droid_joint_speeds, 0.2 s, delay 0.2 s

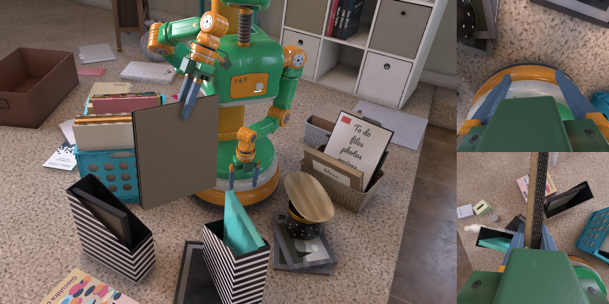R joints 143 36 -111 77 98 -115 104, 390 -284 639, 21 -42 -88, -96 -27 -9, 25. L joints 8 -7 -55 90 2 -100 56, 226 -31 183, 0 0 -100, 0 -100 0, 80. Torso joints 252. Camera 1236 -441 1159, -76 26 -60, 29 95 4

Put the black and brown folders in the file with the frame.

[-0.21, 0.11, -0.31, -0.17, -0.01, -0.03, 0.84, 1.00, 0.00, 0.00, 0.00, -0.01, 0.00, 0.01, 0.00, 0.00, 0.002]
